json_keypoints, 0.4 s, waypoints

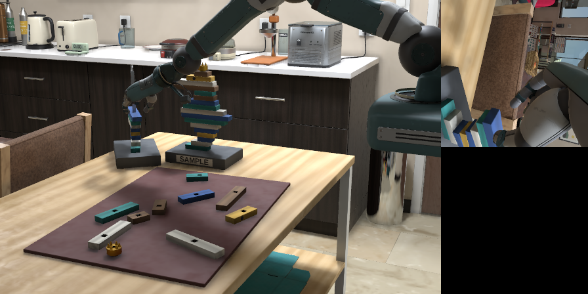R 840 0 169, 51 -50 -70, 71 70 1, 24, tips 15 20 124, 15 74 125, 6 44 74. Base. Camera -113 1377 526, 43 -86 -27, -90 -44 -1
{"arm": {"points": [779.1, 60.1, 252.8, 825.0, -15.7, 168.9, 856.0, 15.1, 169.4], "thumb": [14.7, 20.0, 124.2], "index": [15.0, 73.8, 125.4], "middle": [6.2, 43.6, 74.2]}, "base": [0.0, 0.0, 0.000]}

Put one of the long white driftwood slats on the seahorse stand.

{"arm": {"points": [665.0, 165.5, 276.0, 713.0, 101.7, 183.8, 740.2, 135.9, 184.7], "thumb": [14.7, 20.1, 124.2], "index": [14.8, 74.3, 125.5], "middle": [6.1, 43.7, 74.5]}, "base": [-0.1, 0.0, 0.000]}
